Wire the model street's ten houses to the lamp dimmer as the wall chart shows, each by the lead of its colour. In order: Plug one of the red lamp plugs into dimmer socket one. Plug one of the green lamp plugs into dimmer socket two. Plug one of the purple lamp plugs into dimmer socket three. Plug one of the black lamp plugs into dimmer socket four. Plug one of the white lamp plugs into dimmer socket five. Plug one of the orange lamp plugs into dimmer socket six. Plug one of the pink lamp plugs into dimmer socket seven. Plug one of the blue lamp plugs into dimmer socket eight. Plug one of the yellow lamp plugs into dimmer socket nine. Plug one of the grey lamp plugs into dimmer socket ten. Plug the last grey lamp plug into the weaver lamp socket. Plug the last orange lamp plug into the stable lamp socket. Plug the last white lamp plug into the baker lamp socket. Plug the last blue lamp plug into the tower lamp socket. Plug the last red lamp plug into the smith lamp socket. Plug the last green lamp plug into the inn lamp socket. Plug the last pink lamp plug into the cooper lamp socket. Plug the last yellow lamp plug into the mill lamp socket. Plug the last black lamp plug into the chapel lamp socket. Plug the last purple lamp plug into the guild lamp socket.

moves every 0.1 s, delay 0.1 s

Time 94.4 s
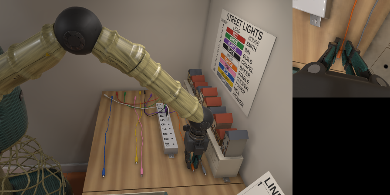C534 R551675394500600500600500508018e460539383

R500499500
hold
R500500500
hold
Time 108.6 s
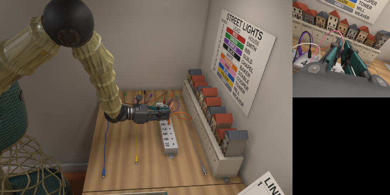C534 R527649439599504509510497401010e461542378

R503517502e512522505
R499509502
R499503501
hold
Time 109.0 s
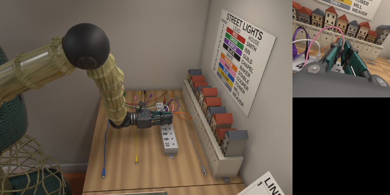C534 R528654440600500507507500400010e464548379

hold
hold
R499501500
R499503498e501503495
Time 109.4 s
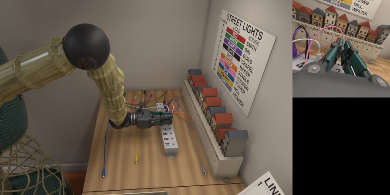C534 R529655440600500507507500400010e464548379

R500504497e502507491
R500505497500499500500e503508490
R499505497e503507491
R499505498e503507492
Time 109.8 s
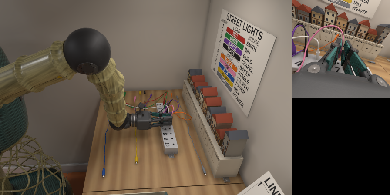C534 R528657438600500508508500400010e465551375

R500504498e502508492
R500504498e502507492
R499505498
R499505500
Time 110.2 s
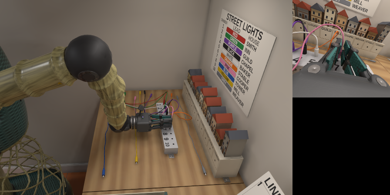C534 R528659437600500508508500400010e466554373

R500506501
R500507500
R500507500
R500509500
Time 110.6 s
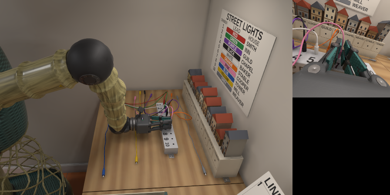C534 R528661437600499508508500400010e467556373

R501510500
R501510500
hold
R501508500
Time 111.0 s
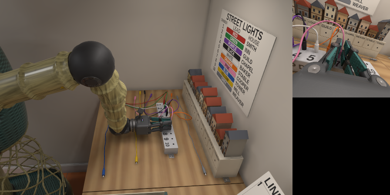C534 R528662437600498508508500400010e468558374

hold
hold
R500504500
R500501500500500503510
R499500500500500502500
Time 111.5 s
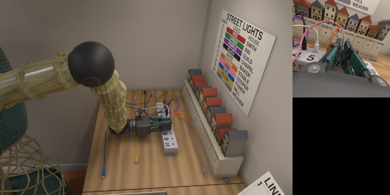C534 R528662437600500508508500400015e468557373

hold
hold
hold
R495499500
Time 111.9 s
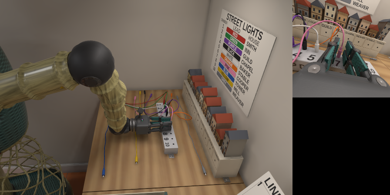C534 R528662437600500508508500400020e467557373

R489496499
R481487498499499501500e494485497
R476477496498498502500e488473493
R473470492494494505500e478458483
